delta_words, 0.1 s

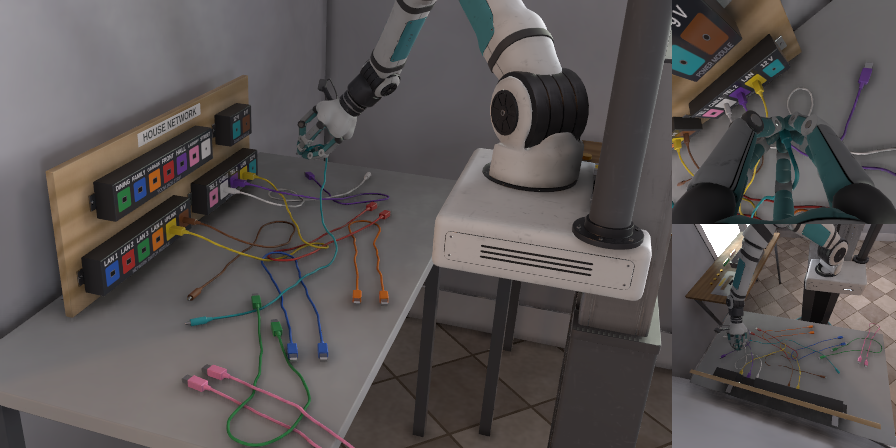R -57 575 1680, -65 74 19, 71 67 -21, 7, tips 0 -10 145, 10 -3 147, 8 9 146, -8 10 146, -11 -3 147. Base. Camera 707, 1 41 91, 100 -3 0

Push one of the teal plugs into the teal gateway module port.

R left 17 up 9 away 56 tipaway 2 cw 2 tipleft 4 open 10t500521485i465511470m480474474r520474474l534510471 B500500500
